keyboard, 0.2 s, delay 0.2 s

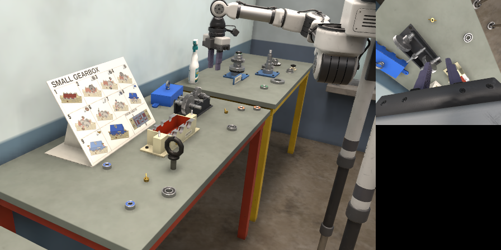R 124 343 1413, 0 100 0, 62 0 -78, 32. Base. Camera 569, 2 40 92, 100 -5 0

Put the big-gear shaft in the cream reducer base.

> a31 f25 w1 q7
